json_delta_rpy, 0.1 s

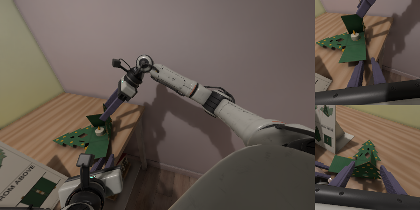R 570 -107 119, 21 70 -68, 91 -39 -12, 78. L 417 -38 32, 72 -31 -62, -39 -92 0, 23. Base. Camera 138 -53 451, 62 -48 -62, -61 -79 0

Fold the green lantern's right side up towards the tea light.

{"right": {"position": {"x": -2.4, "y": 1.7, "z": -1.5}, "rotation": {"roll": -1.2, "pitch": -1.6, "yaw": 0.0}, "grip": 0.57}, "left": {"position": {"x": 8.2, "y": -3.4, "z": 8.5}}}
